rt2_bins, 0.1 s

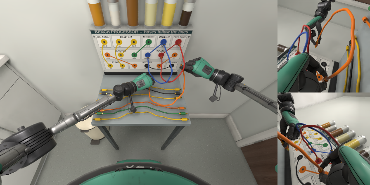R 573 -236 158, 71 46 -54, 6 72 69, 1, tips 11 36 124, 17 59 126, 7 45 64, -10 43 56, -22 41 51. L 551 -69 70, 68 -36 -64, -7 83 -55, 0, tips 6 -36 123, 16 -56 125, 6 -45 62, -10 -43 56, -22 -42 51. Base. Head 0 50. Camera 103 0 579, 60 0 -80, 0 -100 0

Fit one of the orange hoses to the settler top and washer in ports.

0 137 129 130 129 127 128 255 129 129 127 129 126 127 128 128 127 128 128 128 128 128 128 135 124 126 128 128 128 255 131 128 128 128 128 128 128 128 128 128 128 128 128 128 128 128 128 128 128 128
